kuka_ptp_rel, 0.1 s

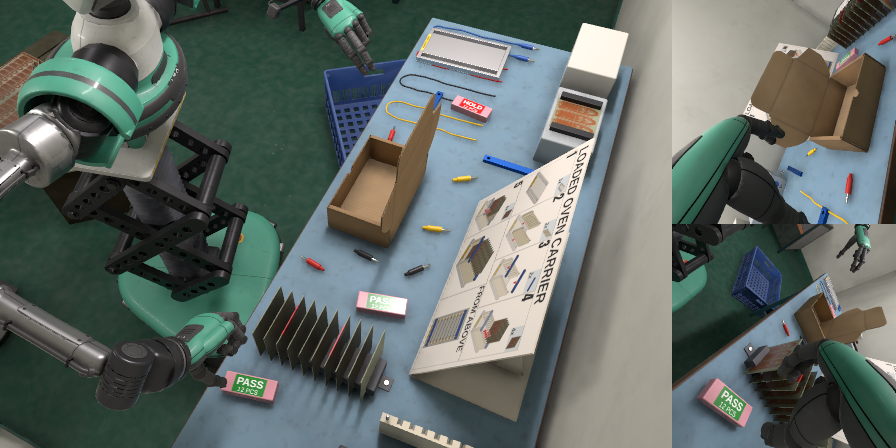R joints 59 112 -63 90 147 -76 -121, 352 -538 135, 37 -3 -93, 9 100 1, 56, tips 15 11 124, 24 82 125, 6 82 125, -10 40 66, -21 39 59. L joints 40 67 -27 131 70 -45 -14, 488 135 181, 52 -15 -84, -39 83 -39, 96, tips 15 12 123, 23 -106 124, 6 -106 125, -10 -40 66, -21 -39 60. Torso joints 236. Base. Camera 583 -831 961, -9 56 -82, 99 12 -3

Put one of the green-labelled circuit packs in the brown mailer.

R: PTP_REL {A1 -0.25, A2 -1.08, A3 -1.65, A4 -0.39, A5 0.01, A6 1.61, A7 -1.29}
R: GRIP(55.9)
L: PTP_REL {A1 -0.13, A2 0.20, A3 0.12, A4 0.13, A5 0.07, A6 0.13, A7 0.05}
